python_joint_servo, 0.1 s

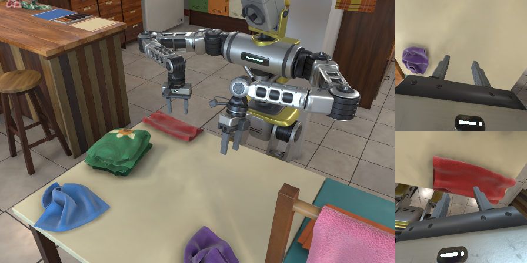R joints 78 69 -81 138 -93 93 40, 291 -237 942, -4 -1 -100, 47 -88 -1, 56. L joints 95 35 -90 111 -100 89 -22, 445 106 993, 25 3 -97, -96 15 -25, 52. Torso joints 414. Base. Camera 1223 538 1659, -67 -48 -56, -59 81 1
right.servo_j([1.357, 1.207, -1.413, 2.400, -1.622, 1.626, 0.699])
right.gripper.move(0.056)
left.servo_j([1.655, 0.608, -1.576, 1.941, -1.747, 1.552, -0.381])
left.gripper.move(0.052)
torso.move(0.414)
base.move(0.000, 0.000, 0.000)

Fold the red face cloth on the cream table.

right.servo_j([1.349, 1.118, -1.415, 2.390, -1.620, 1.640, 0.918])
left.servo_j([1.659, 0.683, -1.581, 1.902, -1.798, 1.511, -0.525])
